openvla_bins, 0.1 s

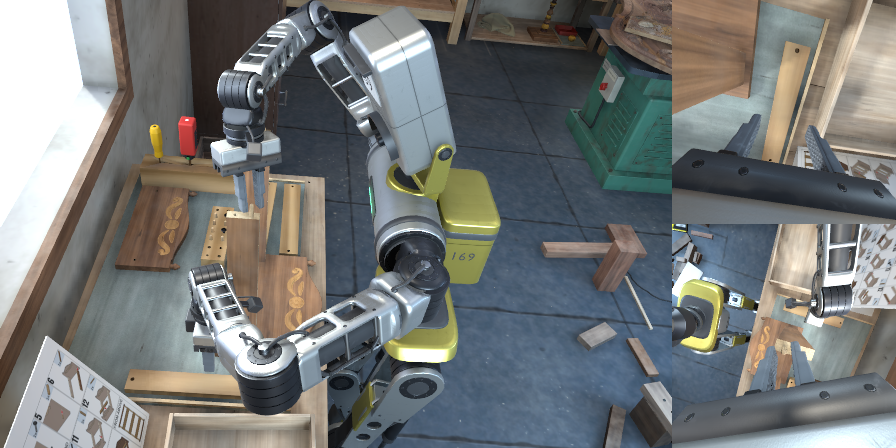R -153 -39 1082, 1 87 50, -86 27 -44, 20. L -250 257 1208, -11 73 67, 0 68 -74, 62. Base. Camera 1166, 11 -74 -67

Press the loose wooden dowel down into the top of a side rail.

129 127 128 130 128 128 47 128 128 128 128 128 128 145 128 128 128
